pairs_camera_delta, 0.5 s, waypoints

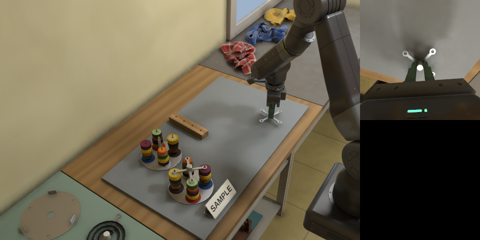R 356 -26 1483, 6 77 63, 19 -63 75, 18. Base. Camera 983, -6 -77 -63

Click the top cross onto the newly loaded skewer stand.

position x=-80 y=-34 z=-67 rotation rx=+0.5 ry=+3.7 rz=+2.4 grip=-18 | base forward=+0 left=+0 turn_left=+0.0
